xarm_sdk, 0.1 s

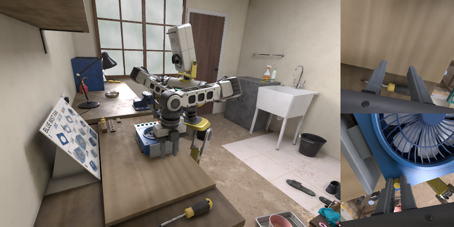R 336 120 89, 0 0 -100, -62 -79 0, 11. L 567 241 150, 0 0 -100, -86 50 0, 37. Base. Camera 990 535 514, -77 -53 -36, -58 82 3
right.set_servo_cartesian([336.1, 119.6, 89.1, 179.9, -0.1, -38.1])
right.set_gripper_position(86)
left.set_servo_cartesian([566.9, 241.3, 150.5, -179.8, 0.1, -120.2])
left.set_gripper_position(284)
base.move(0.0, 0.0, 0.0)

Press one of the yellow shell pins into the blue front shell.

right.set_servo_cartesian([336.1, 119.6, 90.1, 179.9, 0.0, -38.0])
right.set_gripper_position(0)
left.set_servo_cartesian([566.8, 241.3, 151.3, -179.7, 0.1, -120.2])
base.move(0.0, -0.1, 0.0)
